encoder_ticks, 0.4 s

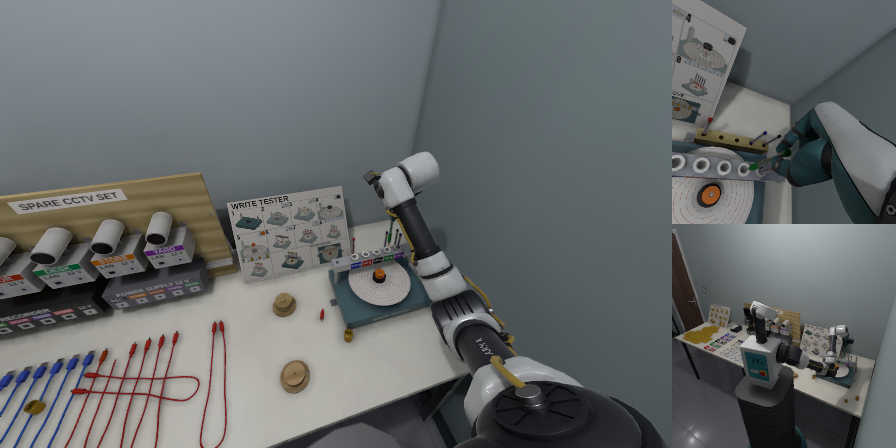R joints 33 35 99 17 -98 28, 522 -465 299, 0 0 -100, 86 -51 0, 0, tips 15 37 124, 16 56 125, 7 45 63, -10 43 56, -22 42 51. Torso joints 421. Base. Camera 71 -44 736, 70 -35 -62, -45 -89 0
2426,2446,3171,2241,930,2362,0,15,37,124,16,56,125,7,45,63,-10,43,56,-22,42,51,421,0,0,2048

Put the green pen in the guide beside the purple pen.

2351,2446,3179,2229,1010,2399,0,16,48,120,17,46,121,7,45,62,-10,43,56,-22,42,51,420,0,0,2048
